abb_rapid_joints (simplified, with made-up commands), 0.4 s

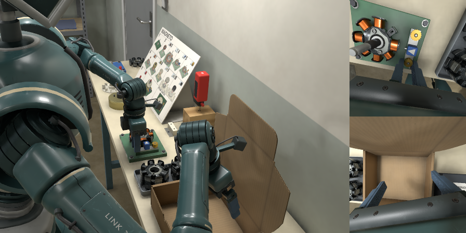R joints 46 50 -53 129 -127 93 49, 417 -178 149, 36 10 -93, 26 -97 0, 110. L joints 51 62 -77 128 -119 83 66, 321 230 46, 1 0 -100, 0 -100 0, 20. Torso joints 473. Base. Camera 95 -741 720, 30 82 -49, 94 -33 3
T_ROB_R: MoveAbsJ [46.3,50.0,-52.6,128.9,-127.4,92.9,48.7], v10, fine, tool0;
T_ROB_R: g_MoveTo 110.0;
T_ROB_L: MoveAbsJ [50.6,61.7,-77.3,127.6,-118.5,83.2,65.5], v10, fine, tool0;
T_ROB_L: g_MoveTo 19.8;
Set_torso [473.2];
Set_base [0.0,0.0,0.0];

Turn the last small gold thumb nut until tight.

T_ROB_L: MoveAbsJ [52.7,62.1,-79.5,127.2,-117.7,82.2,36.4], v30, fine, tool0;
T_ROB_L: g_MoveTo 7.7;
Set_base [0.1,0.0,0.0];
